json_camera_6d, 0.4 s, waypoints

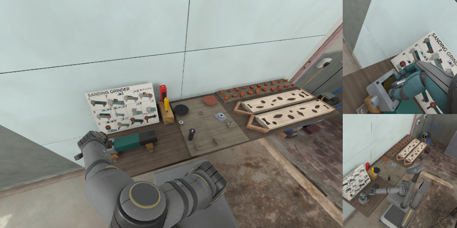R -347 157 605, 0 65 76, -50 -66 57, 29, tips 14 17 105, 18 58 105, 4 61 106. Base. Camera 674, 0 -65 -76
{"arm": {"position": [-0.347, 0.157, 0.605], "rotation": [-0.867, 0.378, -0.325, -0.499, -0.656, 0.567], "gripper": 0.029, "thumb": [0.014, 0.017, 0.105], "index": [0.018, 0.058, 0.105], "middle": [0.004, 0.061, 0.106]}, "base": [0.000, 0.000, 0.000]}

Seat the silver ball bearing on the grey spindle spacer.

{"arm": {"position": [-0.332, 0.074, 0.560], "rotation": [-0.867, 0.379, -0.325, -0.499, -0.656, 0.566], "gripper": 0.043, "thumb": [0.013, 0.011, 0.104], "index": [0.018, 0.066, 0.105], "middle": [0.004, 0.067, 0.105]}, "base": [0.000, 0.000, 0.000]}
